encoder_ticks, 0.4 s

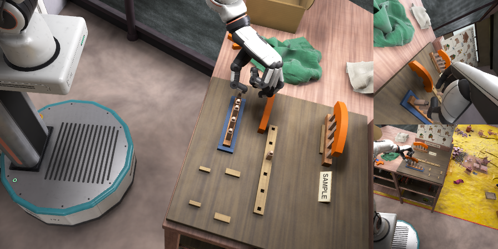R joints -1 30 95 -80 46 43, 742 -138 101, -9 -54 -84, 97 -25 6, 15, tips 24 41 154, 24 92 156, 9 62 104, -14 57 90, -31 57 82. Torso joints 532. Base. Camera 554 -720 838, 1 54 -84, 100 6 5
2031,2391,3127,1137,2570,2539,15,24,41,154,24,92,156,9,62,104,-14,57,90,-31,57,82,532,0,0,2048

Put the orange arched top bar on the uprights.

2020,2515,2967,1122,2631,2498,17,24,40,154,24,94,156,9,62,105,-14,57,93,-30,56,84,532,0,0,2048
